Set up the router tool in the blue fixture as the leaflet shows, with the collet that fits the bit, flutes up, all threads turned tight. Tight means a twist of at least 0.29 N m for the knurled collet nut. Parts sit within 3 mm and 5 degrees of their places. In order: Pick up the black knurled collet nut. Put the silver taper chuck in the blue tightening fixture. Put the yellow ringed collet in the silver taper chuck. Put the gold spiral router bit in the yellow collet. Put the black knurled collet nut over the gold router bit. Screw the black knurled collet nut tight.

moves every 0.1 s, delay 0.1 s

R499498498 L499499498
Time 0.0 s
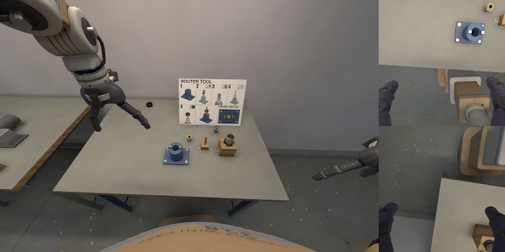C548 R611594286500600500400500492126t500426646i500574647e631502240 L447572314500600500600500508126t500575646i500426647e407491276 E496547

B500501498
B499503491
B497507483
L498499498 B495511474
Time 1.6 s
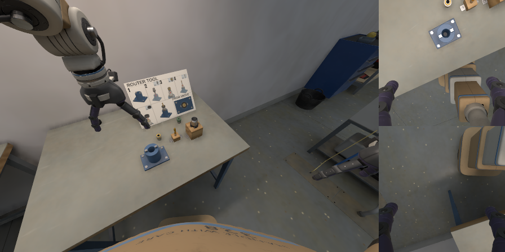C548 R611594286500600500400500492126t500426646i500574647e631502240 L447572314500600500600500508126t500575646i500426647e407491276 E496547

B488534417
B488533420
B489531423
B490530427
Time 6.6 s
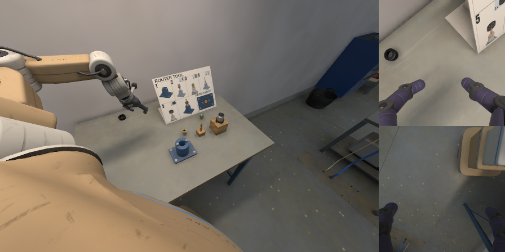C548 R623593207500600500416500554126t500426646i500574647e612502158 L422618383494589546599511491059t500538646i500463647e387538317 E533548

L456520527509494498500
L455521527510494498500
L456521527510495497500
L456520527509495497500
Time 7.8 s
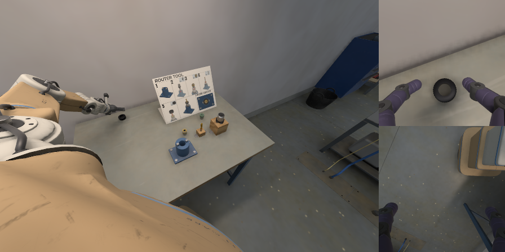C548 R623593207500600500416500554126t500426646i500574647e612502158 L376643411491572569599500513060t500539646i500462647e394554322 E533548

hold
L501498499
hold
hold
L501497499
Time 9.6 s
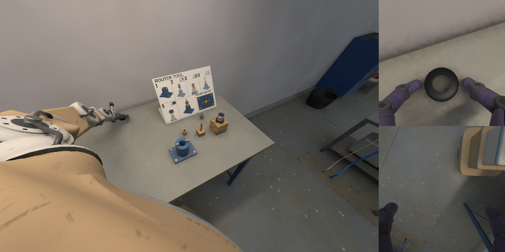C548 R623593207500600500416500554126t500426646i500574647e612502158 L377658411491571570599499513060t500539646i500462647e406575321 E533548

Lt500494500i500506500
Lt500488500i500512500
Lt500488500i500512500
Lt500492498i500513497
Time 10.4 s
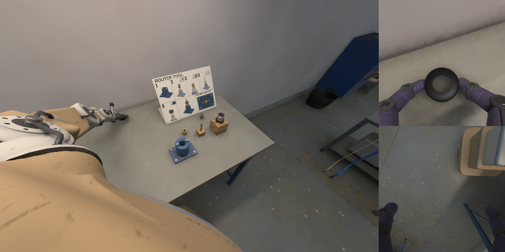C548 R623593207500600500416500554126t500426646i500574647e612502158 L377658411491571570599499513042t500530645i500470646e406575321 E533548

Lt500467486
hold
hold
L505488498
L509480495
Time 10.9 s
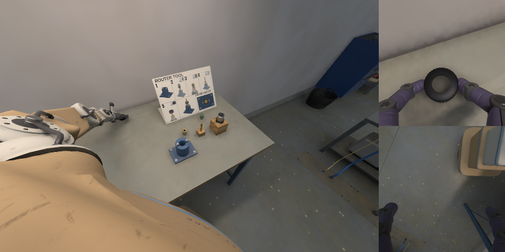C548 R623593207500600500416500554126t500426646i500574647e612502158 L377658411491571570599500513042t500529645i500470646e404571323 E533548

L513477491
L526478486
L539477481
L546477478
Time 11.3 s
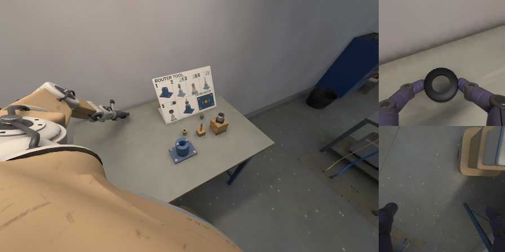C548 R623593207500600500416500554126t500426646i500574647e612502158 L386649407491571570599500513042t500529645i500470646e394553322 E533548

L545478479
L545478479
L545478479
L545479480500500500500
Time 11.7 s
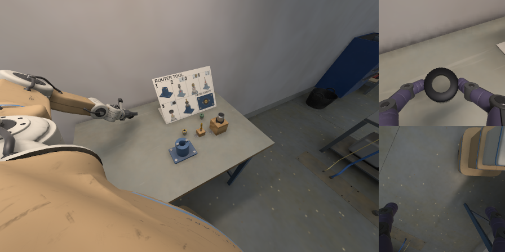C548 R623593207500600500416500554126t500426646i500574647e612502158 L405640398491571570599500513042t500529645i500470646e388547318 E533548

L545479480
L545478480
L545479479
L546479479
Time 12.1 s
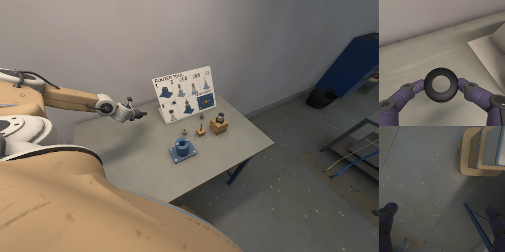C548 R623593207500600500416500554126t500426646i500574647e612502158 L424632390491570570599500513042t500529645i500470646e390545320 E533548

L546479479
L546479479
L544480480e550499534
L542481481e563491536
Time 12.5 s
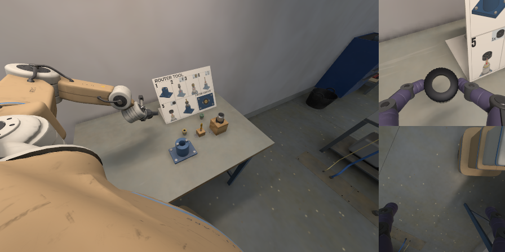C548 R623593207500600500416500554126t500426646i500574647e612502158 L444623381492571570599499512042t500529645i500470646e403545331 E533548

L542481482499499500500e576471533
L539481483499499501500e585456525
L536479484e585452512
L530481486501498502500e573461501
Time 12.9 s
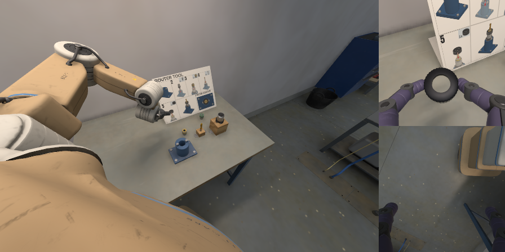C548 R623593207500600500416500554126t500426646i500574647e611502158 L461616373493571570599499511042t500529645i500470646e434530341 E533548

L523486488e551475496
L513492492e529488496
Le511495498
L499499500
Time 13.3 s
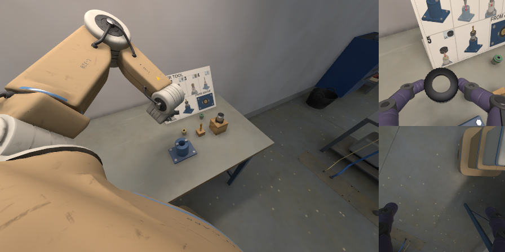C548 R622593207500600500416500554126t500426646i500574647e611502158 L469611369491570570599500513042t500529645i500470646e448523340 E533548

hold
hold
hold
hold
L498500499
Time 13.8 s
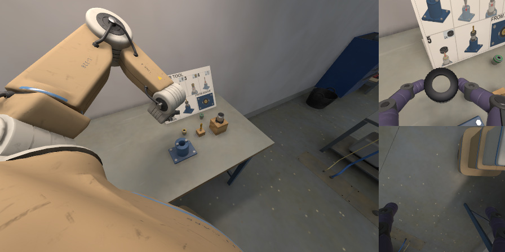C548 R623593207500600500416500554126t500426646i500574647e611502158 L470611369491571570599500513042t500529645i500470646e448523340 E533548

hold
L498499499
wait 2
B500500501
B501500506
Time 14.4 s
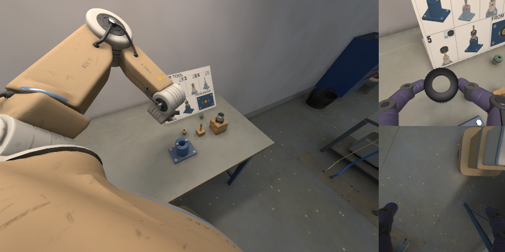C548 R623593207500600500416500554126t500426646i500574647e611502158 L469612369491571570599500513042t500529645i500470646e448523340 E533548

B502500515
B503500525
B504500535
B505500544
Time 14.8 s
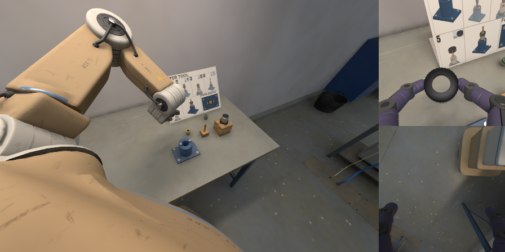C548 R623593207500600500416500554126t500426646i500574647e611502158 L470612370491571570599500513042t500529645i500470646e448523340 E533548

L498499499 B506500552
B507500559
B507500565
B508499571
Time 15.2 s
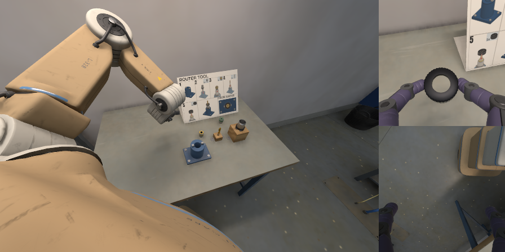C548 R623593207500600500416500554126t500426646i500574647e611502158 L469612369491571570599500513042t500529645i500470646e448523340 E533548

B509499576
B509500578
B509500579
B510500583
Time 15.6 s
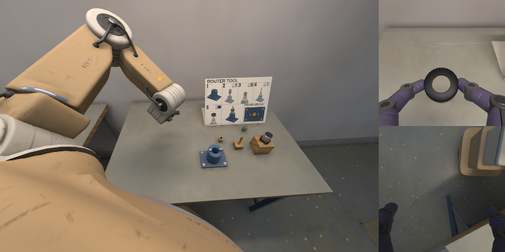C548 R622593207500600500416500554126t500426646i500574647e611502158 L469612369491571570599500513042t500529645i500470646e448523340 E533548

B510500582
B509500580
B509500578
B509500574
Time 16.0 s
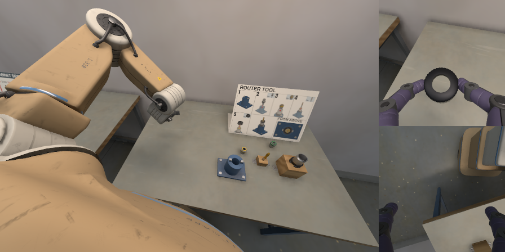C548 R622593207500600500416500554126t500426646i500574647e611502158 L469612369491571570599500513042t500529645i500470646e448523339 E533548

B508500570
B507500565
B507500557
B506500549
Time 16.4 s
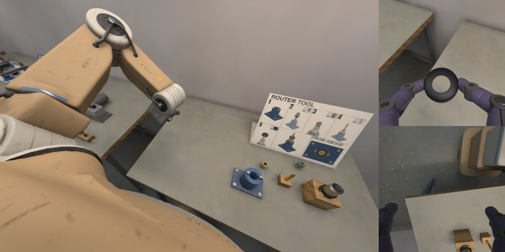C548 R622593207500600500416500554126t500426646i500574647e610502155 L469612369491571570599500513042t500529645i500470646e450523340 E533548

B505499543
B504499535
B503500525
B502500515
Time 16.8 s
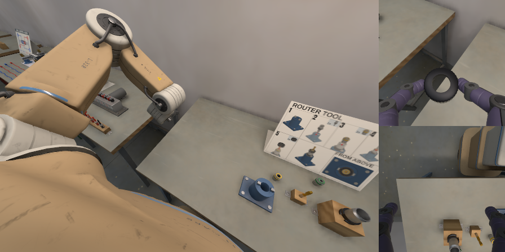C548 R622593207500600500416500554126t500426646i500574647e611502158 L469612369491571570599500513042t500529645i500470646e448523339 E533548

hold
hold
B500500500
E490500
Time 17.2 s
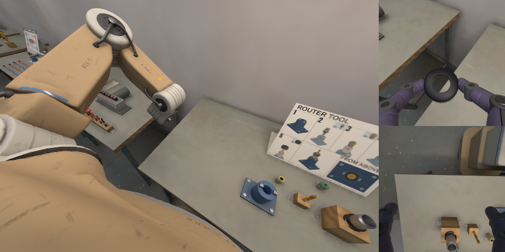C548 R622593207500600500416500554126t500426646i500574647e611502158 L469612369491571570599500513042t500529645i500470646e448523340 E533548

E467500
E434500
E401500
E378500
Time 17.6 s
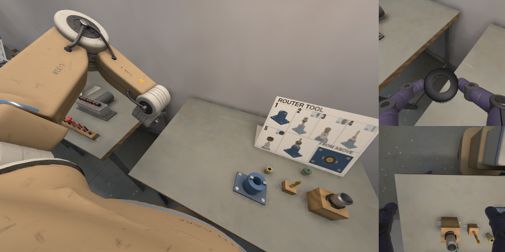C548 R624593243500600500404500528126t500426646i500574647e627502193 L431612355471571565591500541042t500529645i500470646e419523320 E516548

E369500
E375500
E397500
E432500
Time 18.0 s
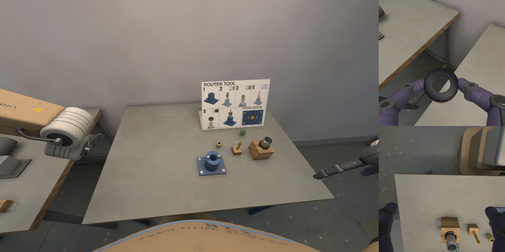C548 R604593298500600500402500481126t500426646i500574647e630502254 L382612311445571545563500578042t500529645i500470646e387523275 E490548

hold
hold
hold
hold
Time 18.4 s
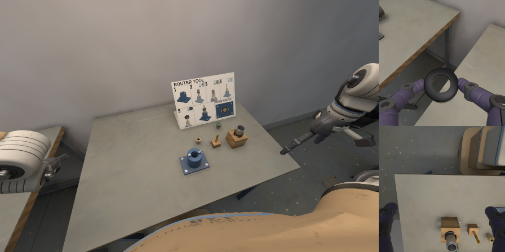C548 R595593310500600500405500469126t500426646i500574647e626502270 L373612296440571538553500585042t500529645i500470646e382523261 E483548

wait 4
R500500499500501501500
R500502500500503503500
R499505500501505505500e508514497
R498507501501507507500e511520497
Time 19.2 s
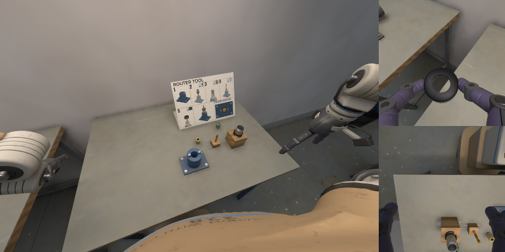C548 R595594311496600500404496473126t500426646i500574647e628505269 L373612296440571538553500585042t500529645i500470646e382523260 E483548

R496510502500508509500e512524498
R494513503499508510500e512528501
R490516504499507511500e512533502
R486517505498507512500e510535505
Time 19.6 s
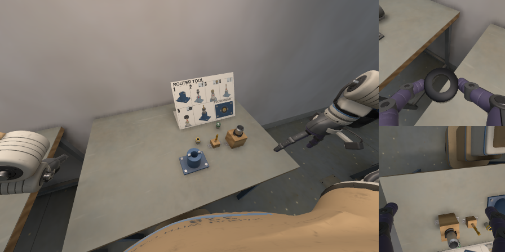C548 R593599312483599500403483483126t500426646i500574647e633516268 L373612296440571538553500585042t500529645i500470646e382523260 E483548

R480520507497506513500e508540510
R475520508497504512500e503540516
R470520510496501511500e500539523
R467518511496499510500e494535529
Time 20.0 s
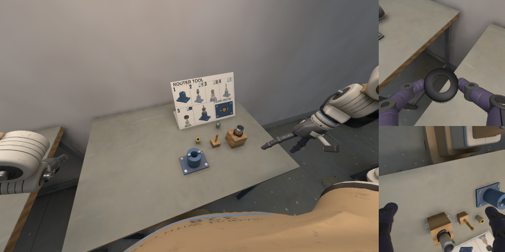C548 R581609317463593496407463492126t500426646i500574647e635532274 L373611296440571538553500585042t500529645i500470646e382523260 E483548

R464517512496497507500
R466513513497495504500e484522536 Le500500499
R469510514498493501500e481514538 Lt500468487i500548475
R473506517499492497500e476504540
